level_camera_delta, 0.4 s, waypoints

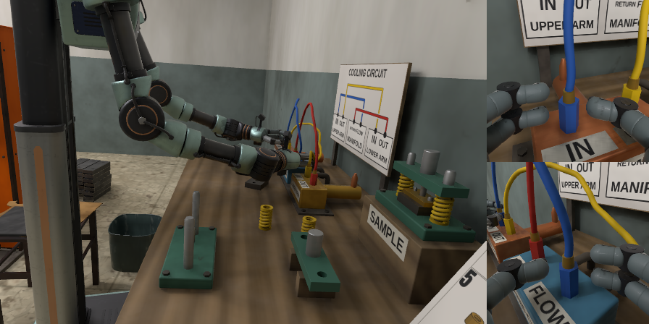R 197 251 1033, 56 7 82, 83 -2 -56, 34, tips 0 -25 130, 12 26 130, -12 27 131. L 189 253 1281, 96 7 -29, -29 7 -95, 30, tips 0 24 129, 12 -23 130, -12 -24 130. Base. Camera 339, 2 26 96, 100 -7 0

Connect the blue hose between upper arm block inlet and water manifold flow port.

R465479488501501501497t500500500i500499501m500495500 L460480501499500500499t500500500i500500500m500499500 B500500500
